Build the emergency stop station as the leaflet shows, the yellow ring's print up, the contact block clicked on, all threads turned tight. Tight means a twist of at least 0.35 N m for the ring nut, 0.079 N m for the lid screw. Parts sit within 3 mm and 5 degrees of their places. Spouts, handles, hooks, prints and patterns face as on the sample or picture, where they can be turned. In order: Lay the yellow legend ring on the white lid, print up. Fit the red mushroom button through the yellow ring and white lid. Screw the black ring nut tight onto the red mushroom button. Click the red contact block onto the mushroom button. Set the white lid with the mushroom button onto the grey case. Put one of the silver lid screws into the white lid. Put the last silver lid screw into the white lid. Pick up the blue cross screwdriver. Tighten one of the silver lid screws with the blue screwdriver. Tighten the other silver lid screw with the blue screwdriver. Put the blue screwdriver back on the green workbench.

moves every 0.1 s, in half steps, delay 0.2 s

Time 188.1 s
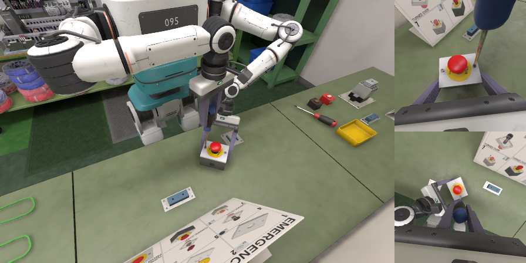C549 R512603352500600500414500449034e443540325 L522652350484581443404500527101e588564427

R502506498500602500500
R500506500500566500500
R500506500
hold
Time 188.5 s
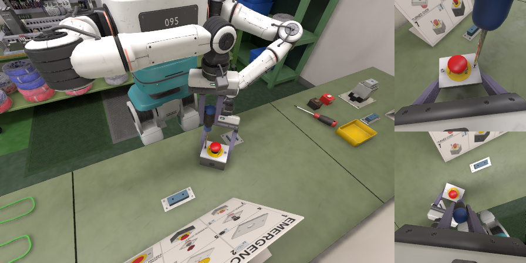C549 R513603352500600500401500514034e442539325 L522652350484581443404500527101e588564427

R500506500500502502500
hold
hold
R498496498500500500500
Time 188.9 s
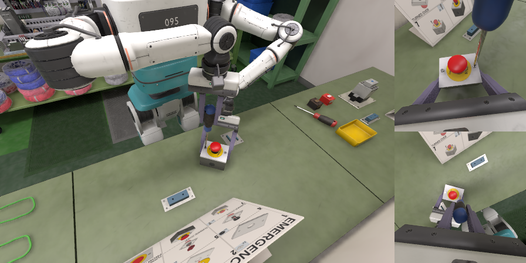C549 R513603352499600500401499517034e443539325 L522652350484581443404500527101e588564427

R498486498500492500500
R500484500500456500500
R500492502500414500500
R498500500500396500500
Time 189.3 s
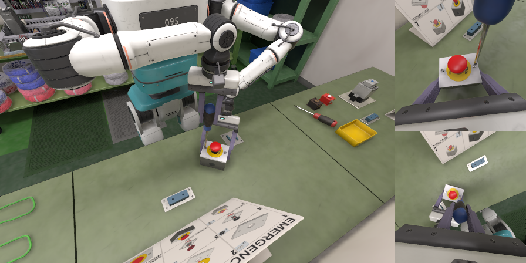C549 R513601352500600500400500502034e442538325 L522652350484581443404500527101e588564427

R498500500500392500500
R500500500500392500500
R500500500500392500500
R500500498500392500500
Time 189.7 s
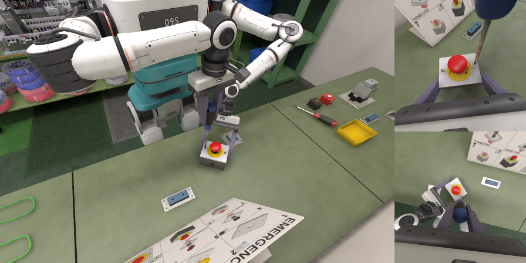C549 R512601352499600500429499430034e443541325 L522652350484581443404500527101e588564427

R498500498502390500500
R498500500502390500500
R500500498500392500500
R500500498500392500500e500500500
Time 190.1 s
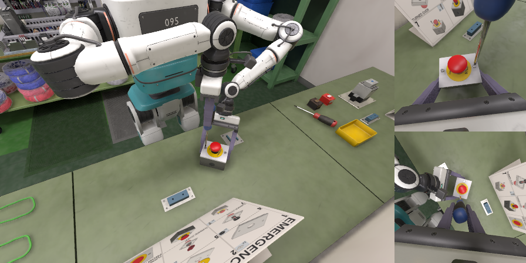C549 R512601352500600500503500400034e443543325 L522652350484581443404500527101e588564427

R500500500500392500500
R502500500500392500500
R502500498500392500500
R502500498500390500500
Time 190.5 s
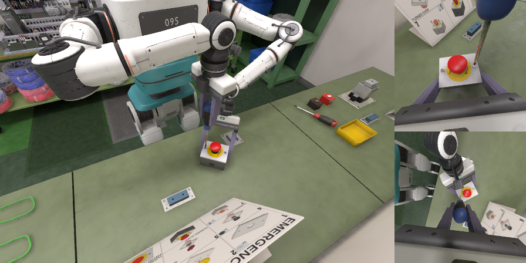C549 R512601352500600500575500434034e443544325 L522652350484581443404500527101e588564427

R500500500500390500500
R500500500500392500500
R502500500500392502500
R502500500500392502500
